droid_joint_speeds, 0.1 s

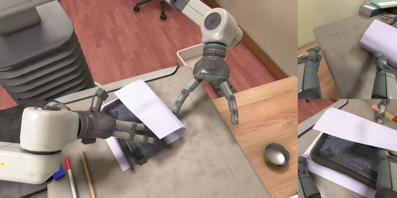R joints 77 19 -85 73 -73 55 -170, 540 137 48, -17 66 -73, 89 42 18, 126, tips 0 -102 126, 12 74 147, -12 102 130. L joints 17 46 -5 90 -88 52 -154, 644 318 69, 60 -60 -53, -74 -66 -8, 126, tips 0 75 145, 12 -74 147, -12 -74 147. Torso joints 185. Camera 875 51 571, -55 27 -79, 51 86 -7

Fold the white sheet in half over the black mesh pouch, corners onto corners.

[0.00, 0.00, 0.00, 0.00, 0.00, 0.00, 0.00, 0.00, 0.000, 0.059, 0.055, 0.000, 0.000, 0.000, 0.000, 0.000, 0.000, 0.00, 0.00, 0.00, -0.01, 0.00, 0.00, -0.01, 0.00, 0.000, 0.000, 0.000, 0.000, 0.000, 0.000, 0.000, 0.000, 0.000, 0.001]
